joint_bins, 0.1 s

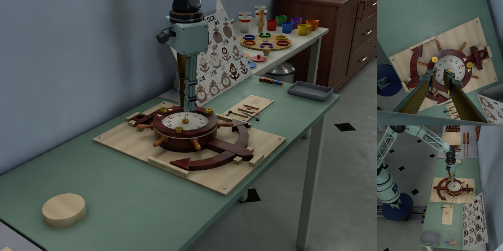R joints 0 39 92 0 49 121, 860 -3 146, 1 0 -100, 86 -52 1, 24. Torso joints 39. Base. Camera 175 898 657, 53 -71 -46, -80 -60 -1

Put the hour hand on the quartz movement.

133 129 126 129 128 96 35 128 128 128 128
